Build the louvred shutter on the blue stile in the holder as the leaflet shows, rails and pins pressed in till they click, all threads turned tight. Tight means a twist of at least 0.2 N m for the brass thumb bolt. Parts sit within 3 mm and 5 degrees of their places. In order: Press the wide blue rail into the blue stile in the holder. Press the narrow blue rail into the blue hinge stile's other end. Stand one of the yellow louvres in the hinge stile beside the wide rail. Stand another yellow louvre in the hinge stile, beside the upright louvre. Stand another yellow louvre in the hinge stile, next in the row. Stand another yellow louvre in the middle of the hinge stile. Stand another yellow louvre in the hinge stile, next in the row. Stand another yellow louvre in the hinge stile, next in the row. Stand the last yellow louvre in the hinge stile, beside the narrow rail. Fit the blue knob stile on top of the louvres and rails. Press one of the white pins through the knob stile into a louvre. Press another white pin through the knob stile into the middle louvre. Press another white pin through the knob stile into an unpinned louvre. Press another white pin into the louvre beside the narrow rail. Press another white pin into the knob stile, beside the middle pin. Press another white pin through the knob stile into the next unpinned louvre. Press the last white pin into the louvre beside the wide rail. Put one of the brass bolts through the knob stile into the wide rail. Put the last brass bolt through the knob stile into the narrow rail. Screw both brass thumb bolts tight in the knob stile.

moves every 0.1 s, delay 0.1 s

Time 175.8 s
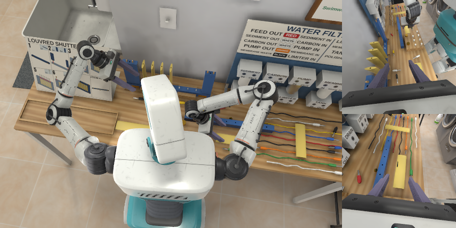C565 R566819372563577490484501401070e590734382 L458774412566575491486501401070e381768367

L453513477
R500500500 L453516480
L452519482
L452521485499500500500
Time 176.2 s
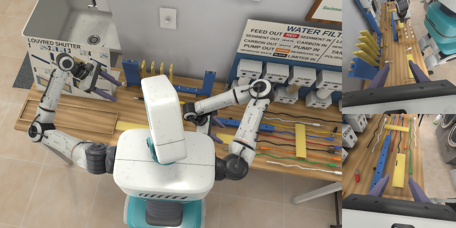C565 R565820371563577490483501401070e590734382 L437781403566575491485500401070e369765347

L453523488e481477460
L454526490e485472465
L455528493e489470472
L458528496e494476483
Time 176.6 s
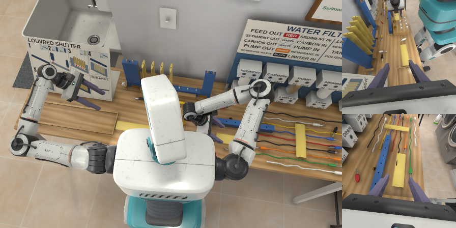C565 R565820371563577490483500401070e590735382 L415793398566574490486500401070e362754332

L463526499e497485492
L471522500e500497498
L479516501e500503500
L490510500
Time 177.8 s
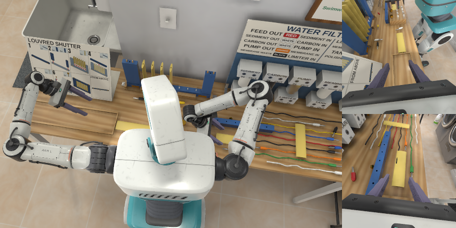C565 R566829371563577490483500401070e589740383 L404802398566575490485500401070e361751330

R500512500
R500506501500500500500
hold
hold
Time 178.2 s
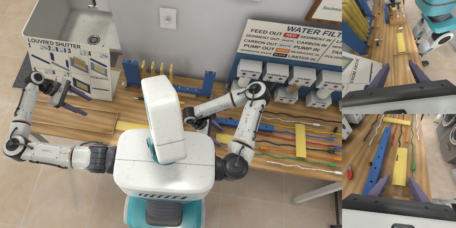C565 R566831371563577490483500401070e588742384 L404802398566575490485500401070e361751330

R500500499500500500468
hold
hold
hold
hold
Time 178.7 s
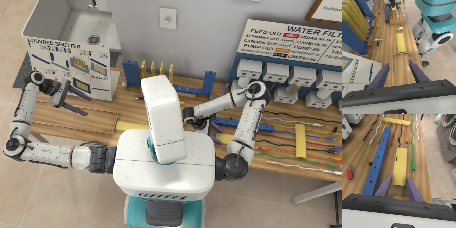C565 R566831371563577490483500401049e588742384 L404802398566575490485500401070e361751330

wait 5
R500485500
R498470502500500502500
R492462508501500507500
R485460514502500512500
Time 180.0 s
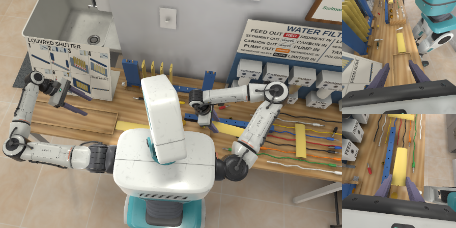C565 R555805381536593494484500401049e604724371 L404802398566575490485500401070e361750330

R467464529504500526500
R466466531505500528500
R463468533506500530500
R461470534506500531500
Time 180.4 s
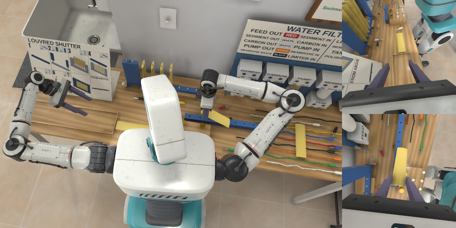C565 R538788395490599501484499401049e613726364 L404802398566575490485500401070e361750330

R461474535505500532500
R461478536506500533500
R462484536506500532500e509523495
R465488535505500530500
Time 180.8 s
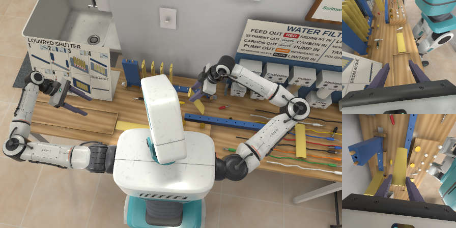C565 R522778408450586507485499401049e617734362 L404802398566575490485500401070e361750330

R474494537504501524500
R484500539504501517500
R494504539502500510500
R501507538501500504500
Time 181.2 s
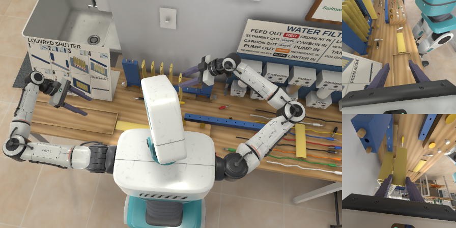C565 R513776425425566511485499401049e615744366 L404802398566575490485500401070e361751330

R504506532
R503505522500501500500
R502502512
hold
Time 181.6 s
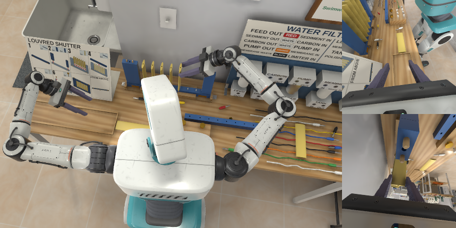C565 R514778437424564511485499401049e610746370 L404802398566575490485500401070e361751330

hold
hold
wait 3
R500501500
R500502500
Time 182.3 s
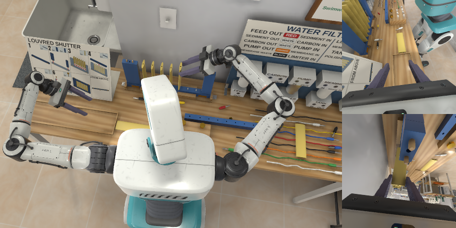C565 R514778437424564511485499401049e610746370 L404802398566575490485500401070e361751330

R500503500
R500504500
R500505500
R500506500
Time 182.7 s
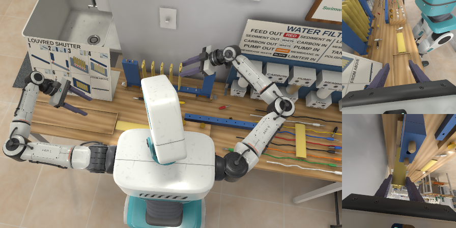C565 R514780437424564511485499401049e610747370 L404802398566575490485500401070e361751330

R501506500
R501505500
R500505500
R500505500
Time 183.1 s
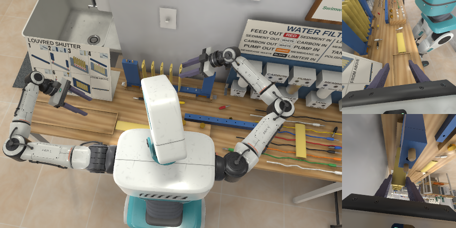C565 R514782437424564511485499401049e610748370 L404802398566575490485500401070e361751330

R500504500
R500502500
hold
hold
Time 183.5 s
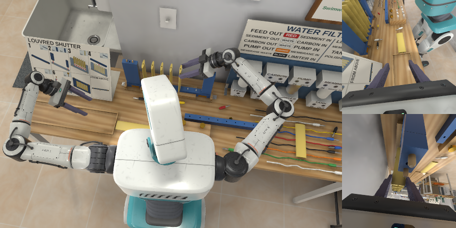C565 R514783437424564511485499401049e610748370 L404802398566575490485500401070e361751330

R500500500500500500521
hold
hold
hold
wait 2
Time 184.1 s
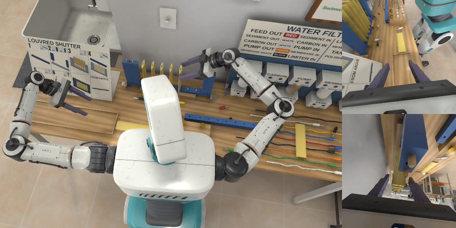C565 R514783437424564511485499401070e610748370 L404802398566575490485500401070e361751330

hold
hold
hold
hold
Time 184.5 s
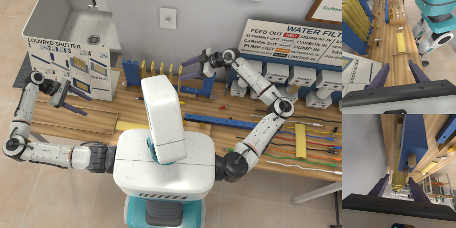C565 R514783437424564511485499401070e610748370 L404802398566575490485500401070e361751330

hold
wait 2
R500486500
R499473499501499500500
R496470496505496499500
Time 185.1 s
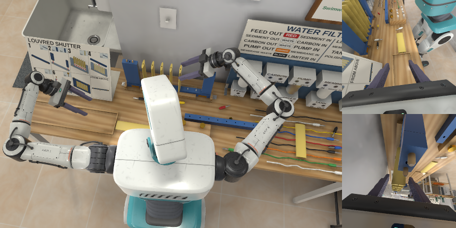C565 R514779437424564511485499401070e610746370 L404802398566575490485500401070e361751330

R494477493509492497500e498487502
R491487489514488496500e500491500 Le500501501
R488497485518484496500e501497499
R486503482521481495500
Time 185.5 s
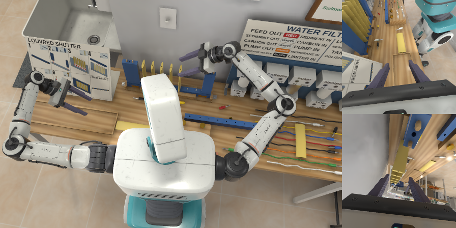C565 R511772433425565511499516401070e610743370 L404802398566575490485500401070e361751330

R484503481523479495500
R484506479524478494500
R484507480524477494500
R484509480523477494500
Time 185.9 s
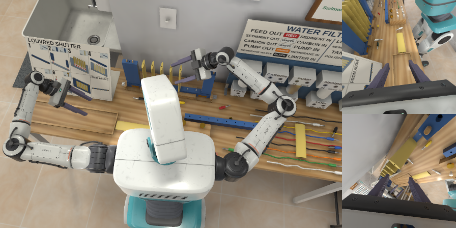C565 R504773425427567511532548418070e610744370 L404802398566575490485500401070e361750330

R483511480523478494500
R483512480523478495500
R484513480523477495500
R484515480523477494500
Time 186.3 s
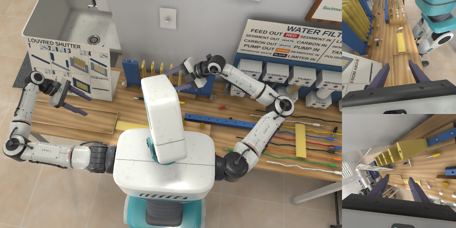C565 R497778416429569511558567455070e609747371 L404802398566575490485500401070e361750330

R484516480522477494500
R484517480522477494500e494502505
R484519480522477494500
R484520480522476494500
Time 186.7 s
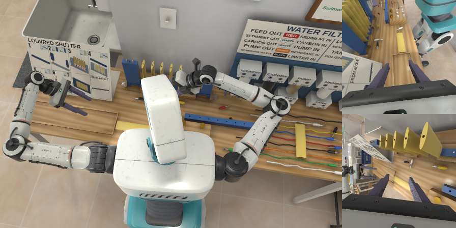C565 R490786407431571511572569503070e606749373 L404802398566575490485500401070e361751330

R484522480522476495500
R485524480522476495500
R484525480522476494500
R484526480522476494500
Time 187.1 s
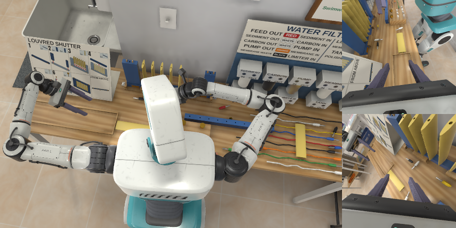C565 R484795398433573510567555550070e602752376 L404802398566575490485500401070e361751330

R484527480521476495500
R484529480521476495500e486507508
R484530480521476494500e482504510
R485529481519477495500
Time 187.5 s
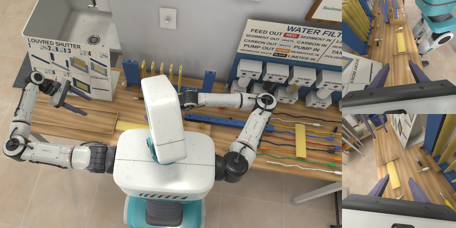C565 R477808389435575510545527585070e595755380 L404802398566575490485500401070e361750330

R487528483517480495500
R490522487514484496500
R493516490510488498500
R496509495505494499500
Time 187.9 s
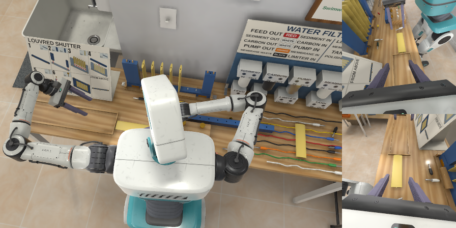C565 R471819383437577510519503598070e588759383 L404802398566575490485500401070e361751330

hold
R500500500500500500500
hold
hold
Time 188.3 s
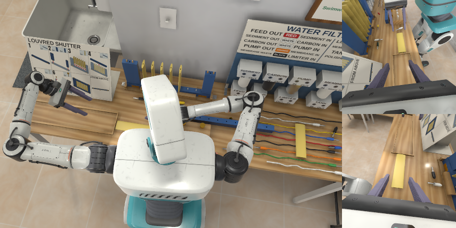C565 R471820382436577510516500599070e588759383 L404802398566575490485500401070e361751330

R501508501
R502516501
R502519500
R501518500
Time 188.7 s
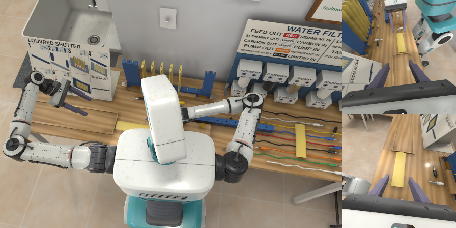C565 R471827382436577510516500599070e588762382 L404802398566575490485500401070e361751330

R500516500
R500512500
R500506499
hold
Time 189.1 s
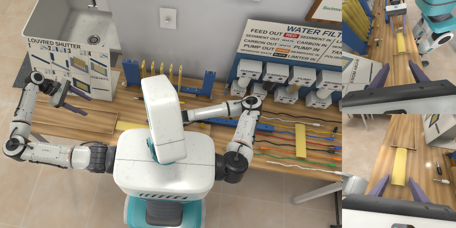C565 R471831382436577510516500599070e588766381 L404802398566575490485500401070e361751330

R500500500
hold
R500500500500500500468
hold
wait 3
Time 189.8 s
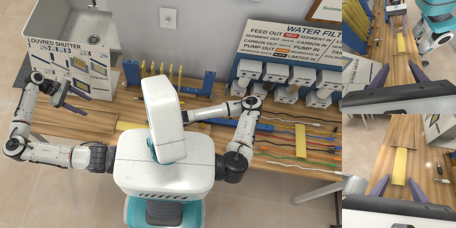C565 R471831382436577510516500599050e588766381 L404802398566575490485500401070e361751330

hold
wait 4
R500486500
R501470500499502500500
R504458500495506501500
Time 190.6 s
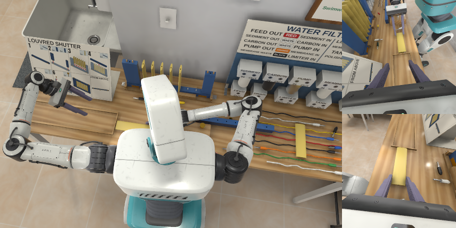C565 R471827382436576510516500599049e588762382 L404802398566575490485500401070e361751330

R507452500491511502500
R510449500487515503500
R512449500484518504500
R513449501483520505500
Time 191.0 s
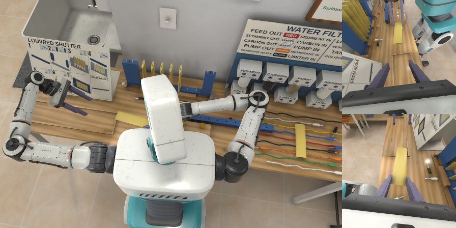C565 R476803382436576510537519591049e594752381 L404802398566575490485500401070e361751330

R514449502482521505500
R515450503480522506500
R516452504479523506500
R517455505479524506500e515480488
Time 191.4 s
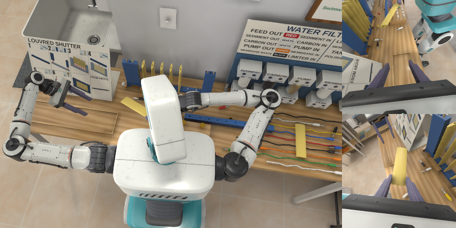C565 R483781383434574510562546564049e601743377 L404802398566575490485500401070e361751330

R517459507478524506500e516482487
R517463508478523506500e515486487
R517468509478523506500e514489487
R518473510478523506500
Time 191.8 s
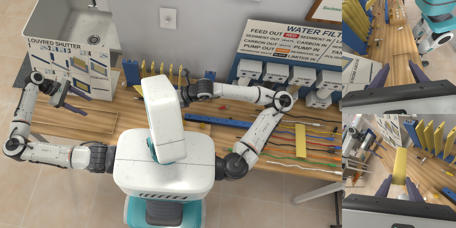C565 R489766386432572510572564526049e608736371 L404802398566575490485500401070e361750330

R518477511478523506500
R518481512478523506500
R518486514478523505500
R519491515478523505500
